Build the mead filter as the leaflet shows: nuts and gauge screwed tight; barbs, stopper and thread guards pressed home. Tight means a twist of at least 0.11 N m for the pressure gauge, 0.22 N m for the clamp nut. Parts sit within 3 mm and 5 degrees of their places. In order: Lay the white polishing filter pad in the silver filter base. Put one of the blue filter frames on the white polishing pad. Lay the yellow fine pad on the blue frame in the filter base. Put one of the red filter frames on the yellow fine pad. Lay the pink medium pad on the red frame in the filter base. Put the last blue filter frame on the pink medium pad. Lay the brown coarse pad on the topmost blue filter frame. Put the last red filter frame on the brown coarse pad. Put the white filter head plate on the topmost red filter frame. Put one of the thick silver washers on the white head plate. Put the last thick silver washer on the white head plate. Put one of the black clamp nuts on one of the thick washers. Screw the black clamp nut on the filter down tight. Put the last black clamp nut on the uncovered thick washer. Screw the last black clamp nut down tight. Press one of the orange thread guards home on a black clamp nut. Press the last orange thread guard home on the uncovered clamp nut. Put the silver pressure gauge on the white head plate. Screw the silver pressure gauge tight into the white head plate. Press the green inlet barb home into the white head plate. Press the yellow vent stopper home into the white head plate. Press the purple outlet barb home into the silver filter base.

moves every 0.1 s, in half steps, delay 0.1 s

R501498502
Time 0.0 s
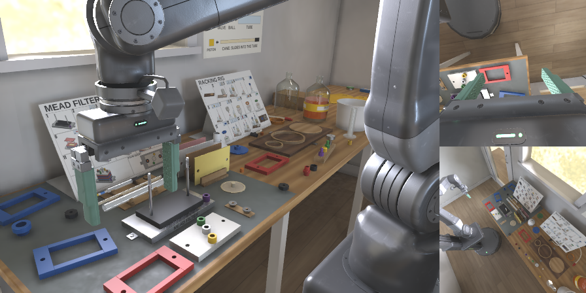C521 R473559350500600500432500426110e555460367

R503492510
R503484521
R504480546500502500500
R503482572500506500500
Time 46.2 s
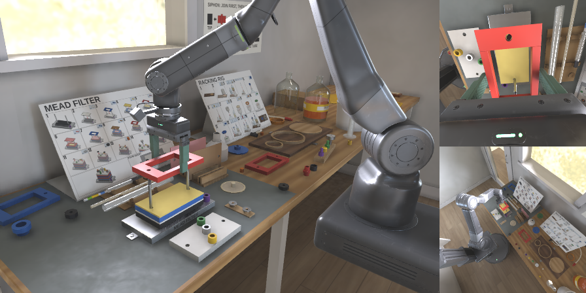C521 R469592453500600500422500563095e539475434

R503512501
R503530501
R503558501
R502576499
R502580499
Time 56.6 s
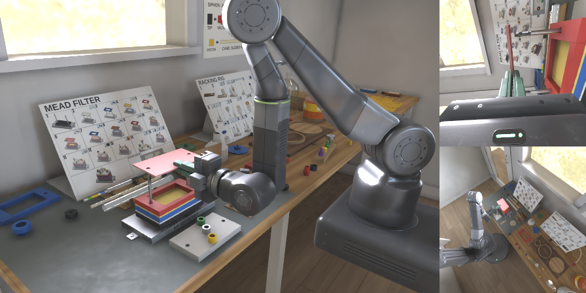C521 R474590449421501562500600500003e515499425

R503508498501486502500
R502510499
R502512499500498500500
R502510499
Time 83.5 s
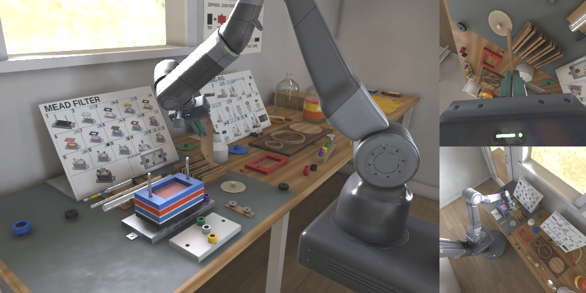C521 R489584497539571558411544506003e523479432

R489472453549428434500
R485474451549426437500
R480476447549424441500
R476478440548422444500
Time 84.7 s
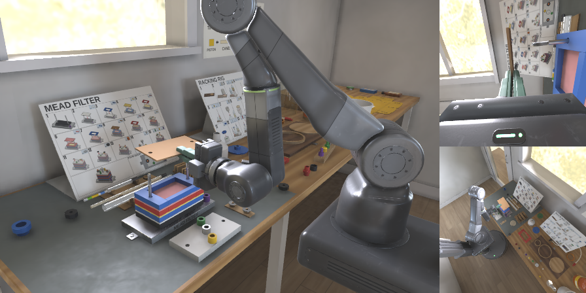C521 R475585451424498565497600501003e502500429

R499522498
R502508503
hold
hold
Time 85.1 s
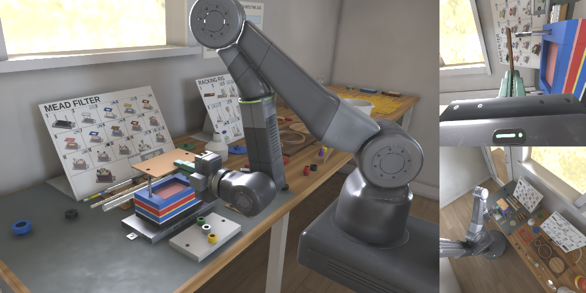C521 R474589449422500563500600500003e500502431

hold
hold
hold
R502498503
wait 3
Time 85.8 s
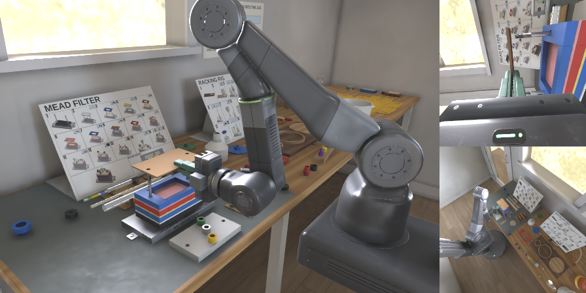C521 R474589450422500563500600500003e500502431

R502500499
R503504498
R504508500
R503510501
R503510501
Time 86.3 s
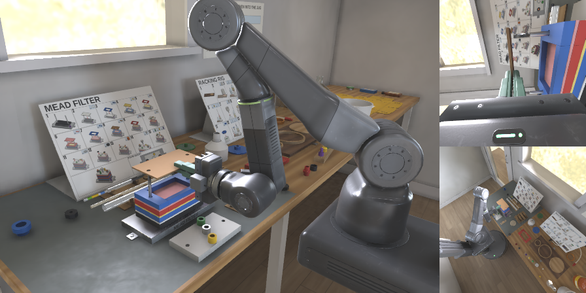C521 R474591450422500563500600501003e499504431

R502510499
R503510501
hold
hold
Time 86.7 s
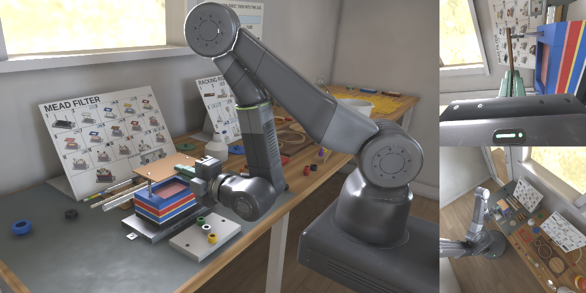C521 R474593450422500563500600501003e497507432

R502500499497500499500
R502514499492500491500
R501530502485500483500
R501538502483500480500
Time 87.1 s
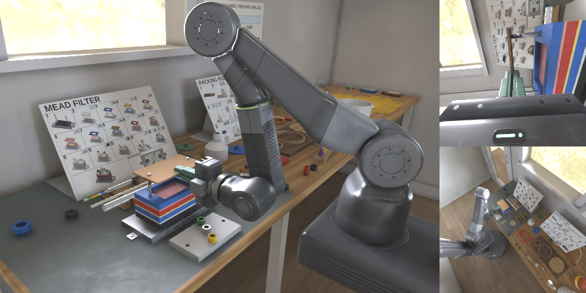C521 R474596450422508562506600495003e498505432

R503536501483500480521
R502522499489500485500
R501508502
hold
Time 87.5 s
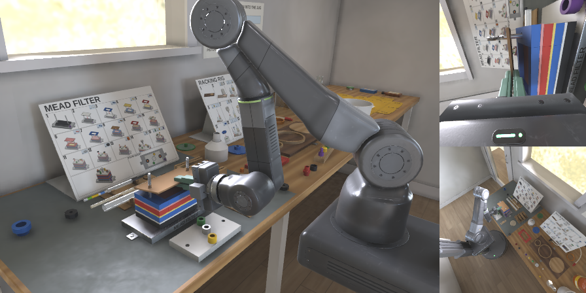C521 R474601450424521561516598487015e501502432

hold
hold
R502498499497500499500
R503500498492500491500
R506500499483500480500
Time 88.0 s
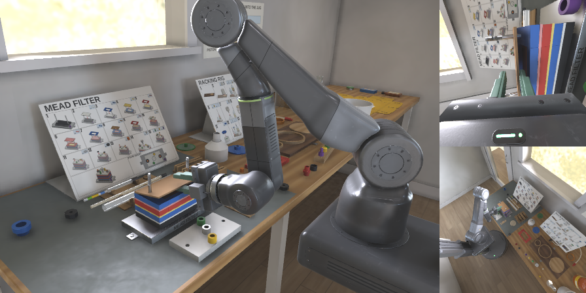C521 R474602450424523561518597486024e502499432

R510502497473500465500
R512502493466500457500
R515502489474500467500
R516502488486500485500
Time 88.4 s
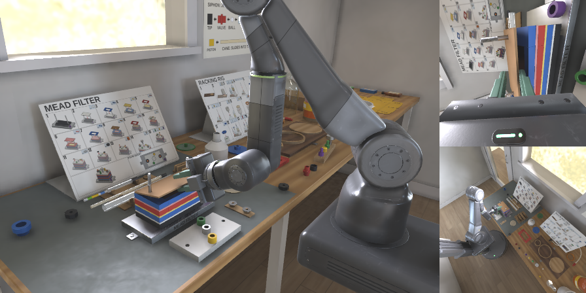C521 R476602449433551554540586468024e520481431

R516504488494500494500
R515502489
R510500494500500500500
hold
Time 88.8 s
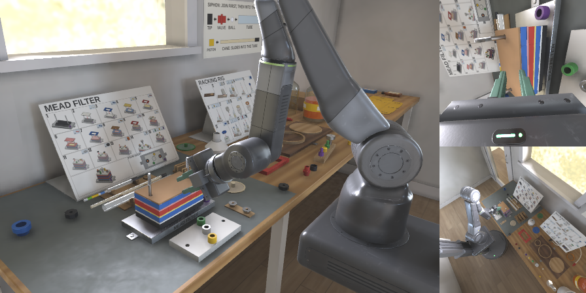C521 R479603447435556552544583465024e521480430

hold
hold
R502498499
R505492501
R515482505501502502500
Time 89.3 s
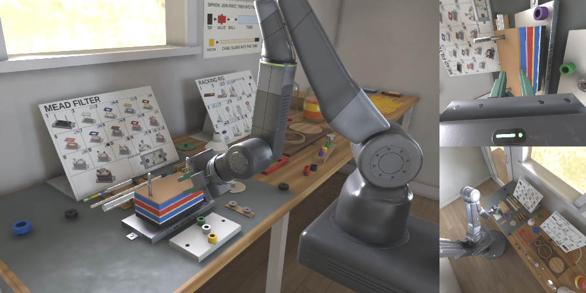C521 R479602446435556552544583465024e522479430

R532478523501510502500
R552478553500524500500
R569484582498540497540
R581494603499558494540
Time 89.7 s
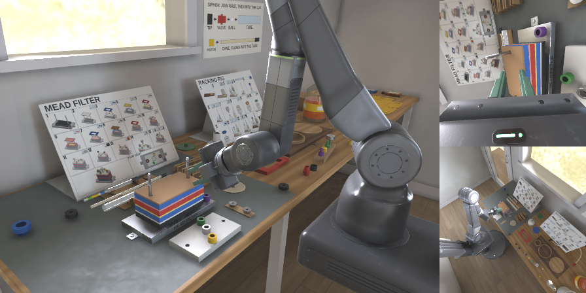C521 R489598457445556561538583458024e528475433

R586502614497574495540
R589508617496588498540
R589512612492596502540
R588516606488602507539
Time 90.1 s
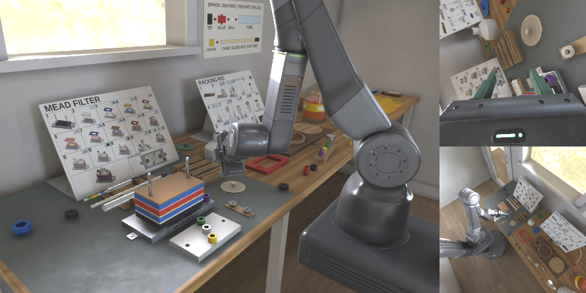C521 R507600481489560579508580440086e529475435

R584518599484606516500
R578520589484606524500
R571522581483604531500
R562524575482602536500
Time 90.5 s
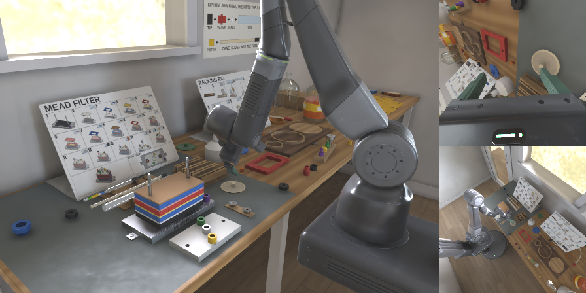C521 R523604500534572561450568447104e530478445

R555524570483598542500
R549524568483596547500
R545524569483596550500
R541524571484594551500
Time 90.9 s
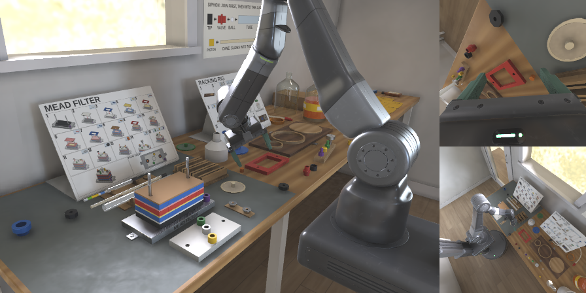C521 R534610515536590523408539492104e538479461

R540526576488590551500
R543528586490586550500
R544530590495572542500
R543530586499552531500
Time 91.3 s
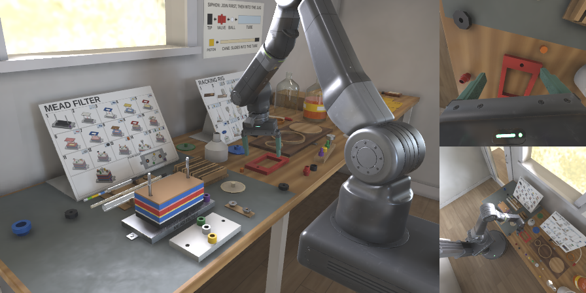C521 R543616534508600501413507548104e551484478

R534528566501534518500
R522524541500518507500
R511516519501508502500
hold
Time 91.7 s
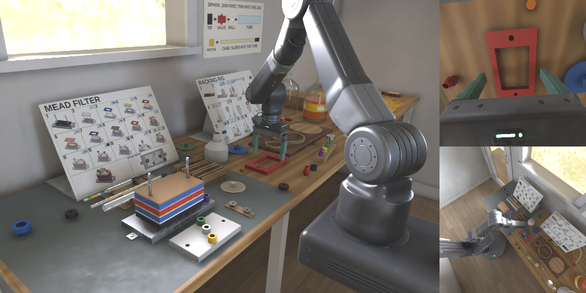C521 R548621544500600500422500563104e556490487

R502500499
hold
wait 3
R497498495
hold
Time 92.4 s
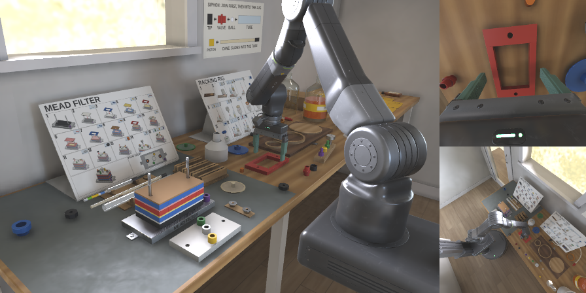C521 R548621544500600500422500563104e555490487

hold
R501498497
hold
R501500497
R500508500
R500518500
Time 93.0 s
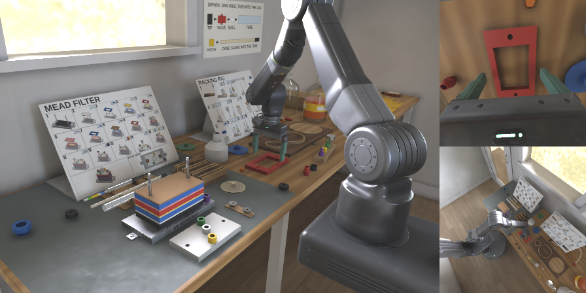C521 R548622544500600500422500563104e555490488

R500528500
R500532500
R499528498
R499516498
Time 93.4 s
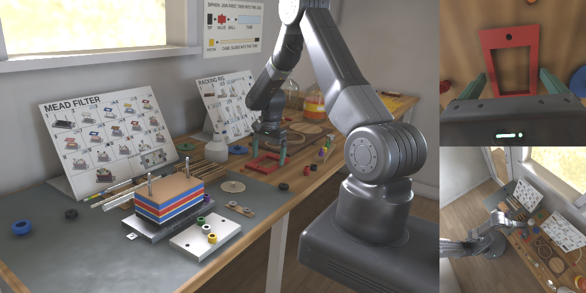C521 R548629544500600500422500563104e554494491

R501506497
hold
hold
R501498497500498500478
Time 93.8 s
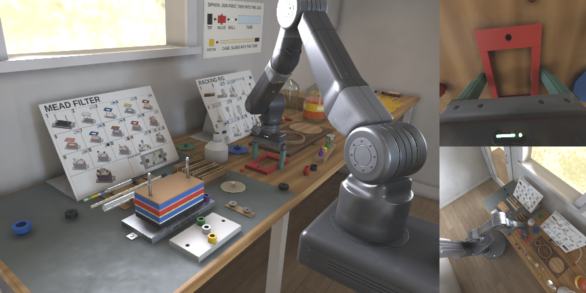C521 R548630544500600500422500563104e553495491

hold
R499498498500500500500
hold
hold
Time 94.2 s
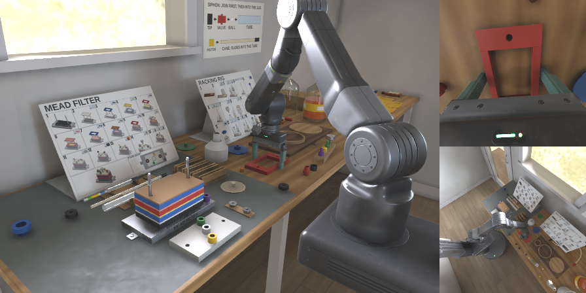C521 R548630544500600500422500562095e553495491

R501498497
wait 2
R500484496
R495466491
R481446476
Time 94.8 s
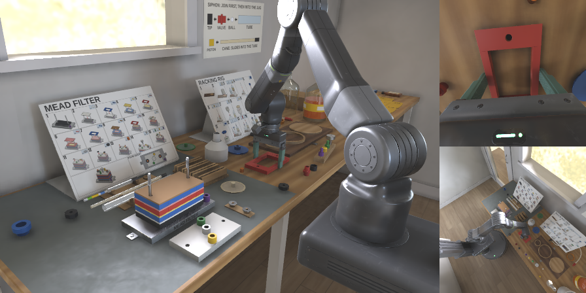C521 R547627544500600500422500562095e554493490

R464432458
R446426436
R434428423
R429434414
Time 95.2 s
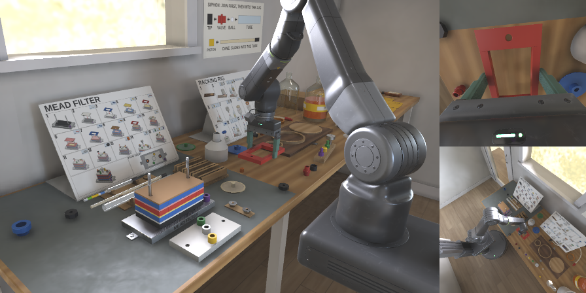C521 R537612532500600501422500562095e551481475

R427438411
R424442410498500501500
R424446410
R423450408
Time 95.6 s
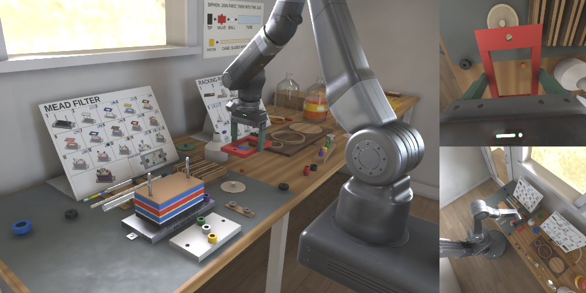C521 R521600513500600500422500562095e549472458

R422452407
R420454408
R422456407
R421460405
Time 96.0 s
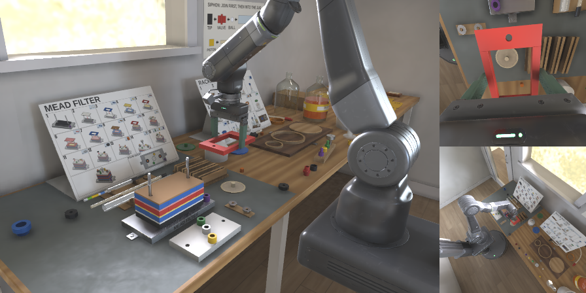C521 R502589491500600500422500562095e547467443

R419464406
R418468404
R418472404
R418480404
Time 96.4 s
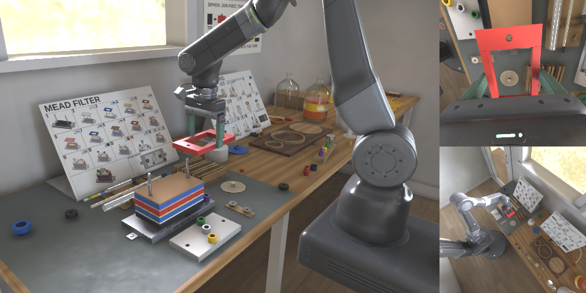C521 R487584474500600500422500562095e545466433

R419490406
R426508414
R440524429
R462532455
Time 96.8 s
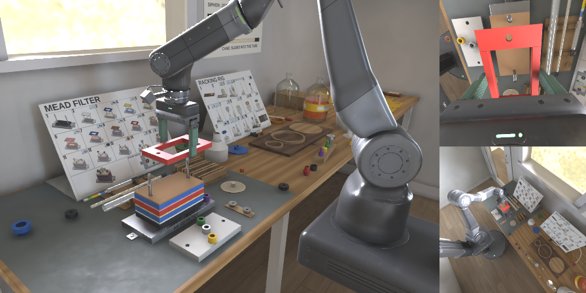C521 R471585456500600500422500562095e537469426

R484530481
R495518496
hold
R503498501
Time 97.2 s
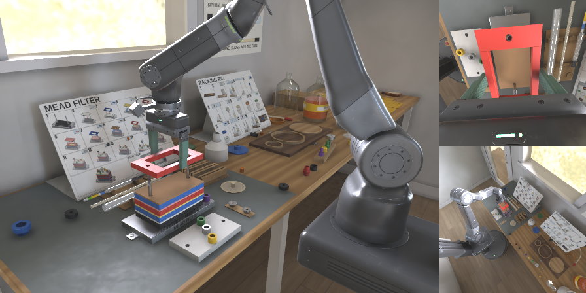C521 R469589453500600500422500562095e533471425

hold
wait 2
R504498502
hold
R505498501
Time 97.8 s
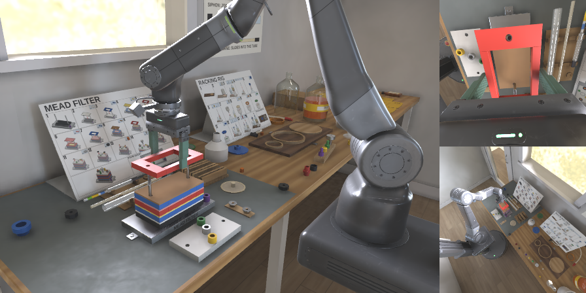C521 R469589453500600500422500562095e534471425

hold
hold
hold
R502500499
R502504499
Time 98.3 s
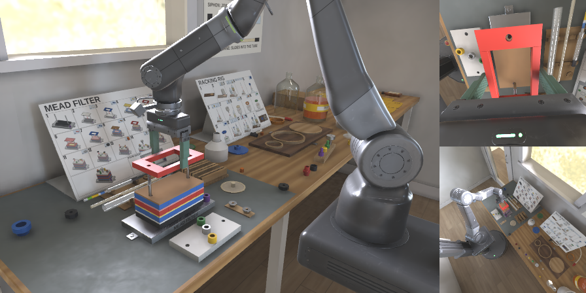C521 R469590454500600500422500562095e534471425

R502508499
R503510501
R503510501
R504506500
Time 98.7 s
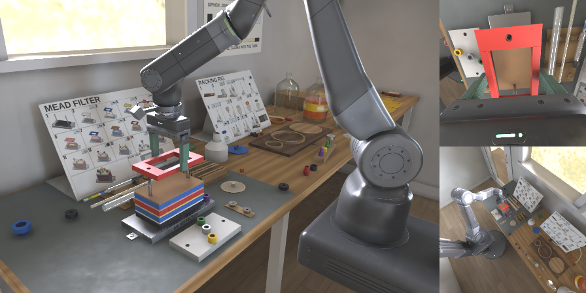C521 R469592454500600500422500562095e532471426

hold
R502498499
hold
hold
R503512501
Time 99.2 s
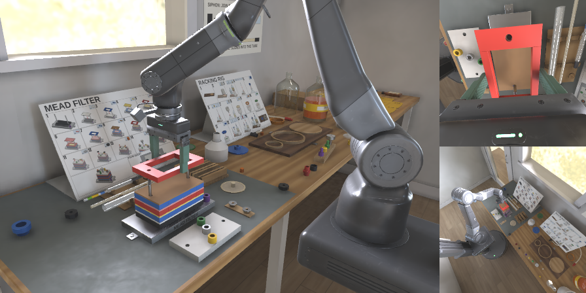C521 R469592453500600500422500562095e532472426

R503530501
R503552501
R502560499
R502548499
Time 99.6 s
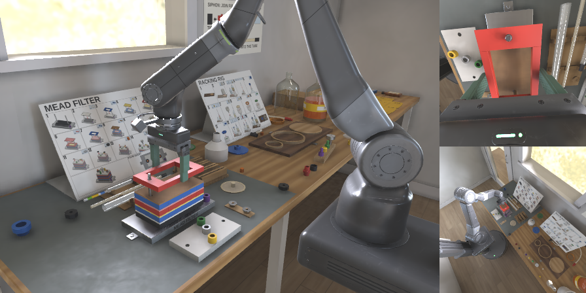C521 R469602454500600500422500562095e526476427

R504528500
R504510500
hold
hold
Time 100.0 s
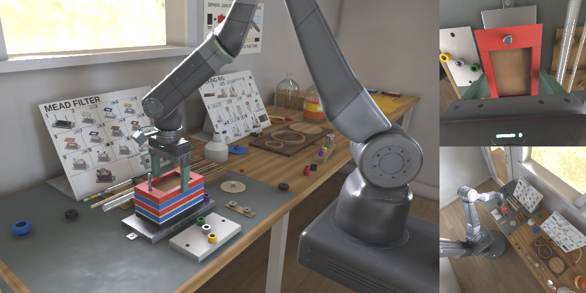C521 R469606453500600500422500562095e524477427

R502498499500500500511
hold
hold
R503498501
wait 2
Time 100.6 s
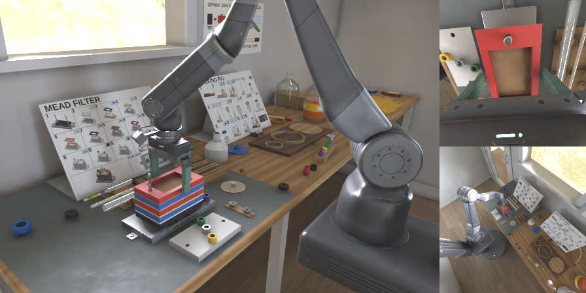C521 R469606453500600500422500562106e524477427

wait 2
R502486499
R502472499
R509452495
R518438487500500500497
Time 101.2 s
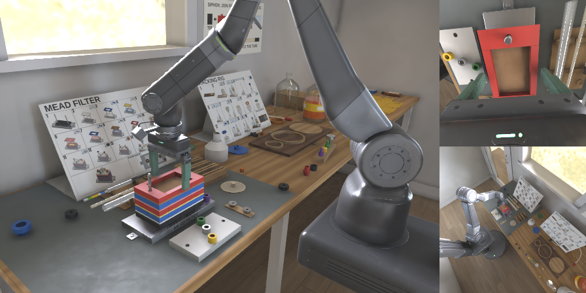C521 R470601453500600500422500562106e527475426

R540434465
R560440444
R577462429
R584490425
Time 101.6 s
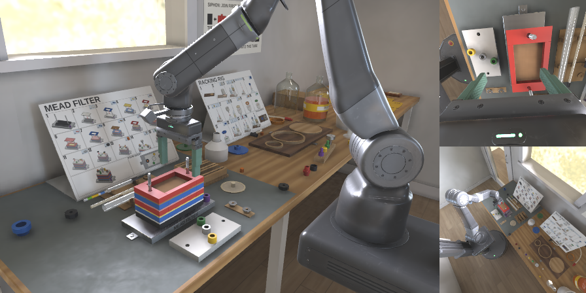C521 R481589442500600500422500562103e543466420

R576530432
R563562445
R542590464
R523602480
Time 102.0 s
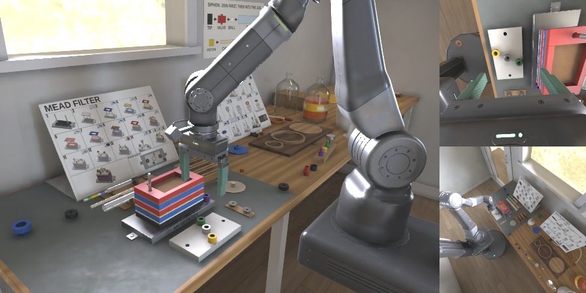C521 R494601431500600500422500562103e543465415

R511600491
R505584497
R503558501
R501536502
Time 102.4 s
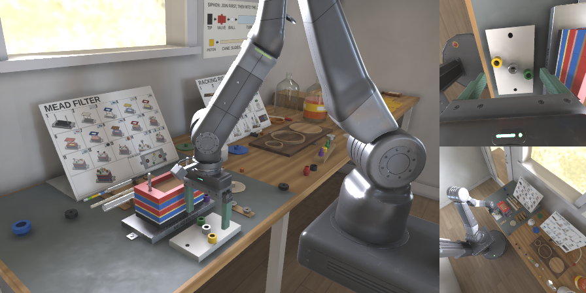C521 R495619429500600500422500562103e526475414

R501516502
hold
R502498499
hold
hold
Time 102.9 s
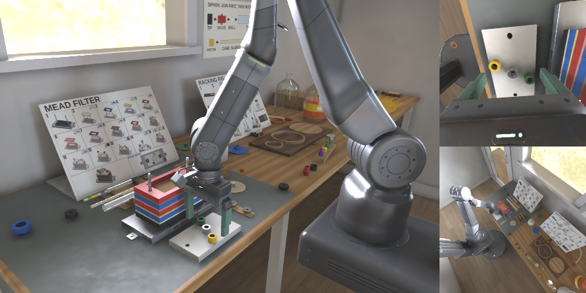C521 R495621429500600500422500562103e524476414

hold
R503510501
R501520502
R500530500
R500534500
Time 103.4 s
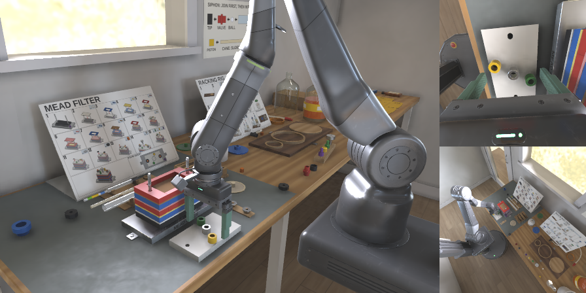C521 R495624429500600500422500562103e520479414

R502528499
R503516501
hold
hold
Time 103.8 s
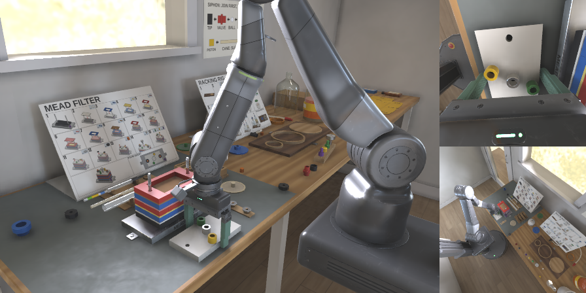C521 R495629429500600500422500562103e517482414

R503500501500500500479
hold
hold
hold
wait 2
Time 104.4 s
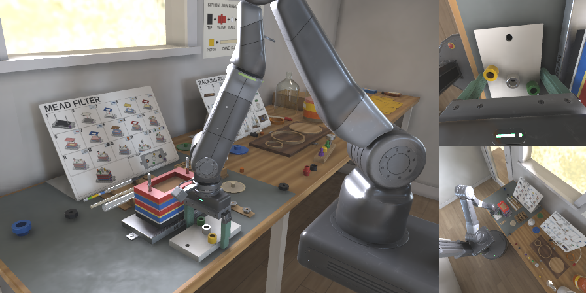C521 R495630429500600500422500562103e516482414

hold
hold
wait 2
R500484500
R500464500
